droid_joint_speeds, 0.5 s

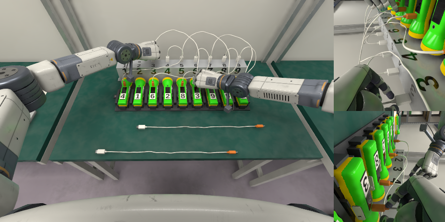R joints 80 48 -111 91 68 4 -45, 660 -153 87, 79 9 -61, -1 99 14, 4, tips 15 33 124, 16 60 125, 7 45 71, -10 41 62, -21 39 57. L joints 77 28 -91 68 -94 15 113, 773 69 149, 80 -1 -60, -4 100 -7, 3, tips 15 -33 124, 16 -59 125, 7 -43 70, -10 -41 61, -21 -40 55. Torso joints 702. Base. Head 0 55. Camera 122 0 603, 57 0 -82, 0 -100 0

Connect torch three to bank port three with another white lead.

[0.25, 0.19, -0.18, 0.33, 0.14, -0.13, -0.10, 0.88, 0.000, 0.002, -0.001, -0.002, 0.007, -0.001, 0.000, -0.002, 0.003, 0.000, 0.000, 0.005, 0.000, 0.000, 0.000, 0.12, 0.20, -0.06, 0.44, -0.42, 0.17, 0.52, 0.89, 0.000, 0.000, -0.002, 0.000, 0.002, 0.000, 0.000, 0.001, 0.005, 0.000, 0.001, 0.007, -0.001, 0.001, 0.005, 0.002, 0.000, 0.000, 0.000, 0.00, 0.00]
